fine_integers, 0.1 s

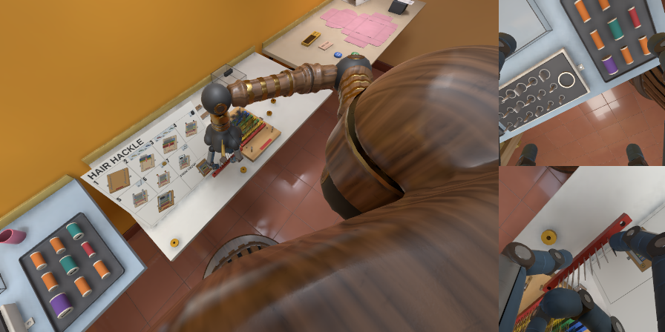R 473 -188 121, -1 1 -100, 96 28 -1, 0, tips 0 -30 178, 59 0 181, 0 -26 114, -59 0 181. L 413 621 336, 0 0 -100, 50 -87 0, 195, tips 0 110 179, 110 0 179, 0 -110 179, -110 0 179. Base. Camera 89 -35 766, 40 -27 -88, -56 -83 0
47285,-18773,12119,-18778,-25046,-16,0,0,-2965,17844,5878,-5,18073,3,-2592,11352,-5869,-7,18077,41326,62113,33576,30308,8100,7,19540,0,10974,17883,10976,-2,17882,0,-10981,17880,-10982,0,17879,0,0,0

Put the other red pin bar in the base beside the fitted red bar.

48750,-23622,12180,-18820,-25060,48,0,0,-2978,17849,4738,-5,17889,3,-2597,11326,-4733,-7,17893,41329,62097,33586,30317,8104,3,19540,0,10974,17883,10976,-2,17882,0,-10981,17880,-10982,0,17880,-3,-18,-2
